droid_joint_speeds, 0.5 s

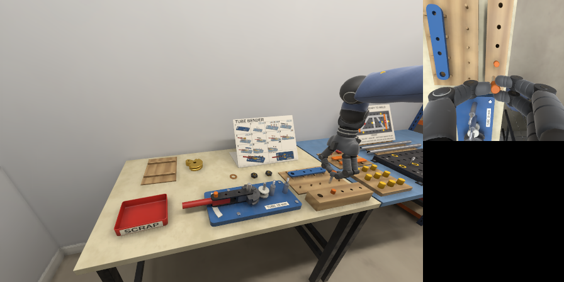R joints 128 36 -133 94 -74 31 -68, 805 -339 156, -6 -2 -100, -89 -46 6, 5, tips 0 -15 158, 15 12 160, -15 12 160. Torso joints 588. Base. Camera 145 18 585, 86 24 -44, 26 -97 0

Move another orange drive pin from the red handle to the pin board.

[-0.10, 0.07, -0.11, -0.17, 0.06, -0.05, -0.22, 1.00, 0.000, 0.000, 0.000, 0.000, 0.000, 0.000, 0.000, 0.000, 0.000, 0.001, 0.000, 0.000, 0.000]
